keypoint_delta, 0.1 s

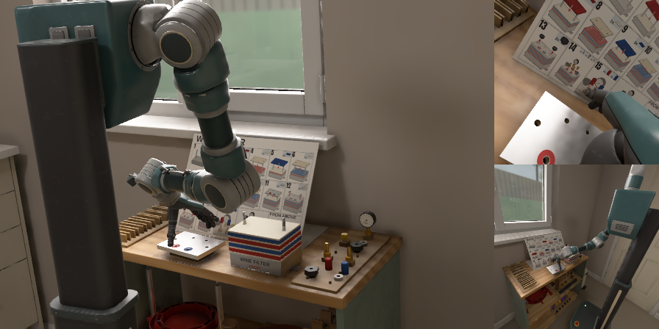R -210 642 1609, 0 100 0, 62 0 79, 96, tips 15 -12 123, 25 132 109, 4 125 121, -15 125 114, -35 118 92. Base. Camera 701, -2 27 96, 100 7 0

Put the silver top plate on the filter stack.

R498505500t500500501i500501499m500500500r500499500l500501499 B500500500
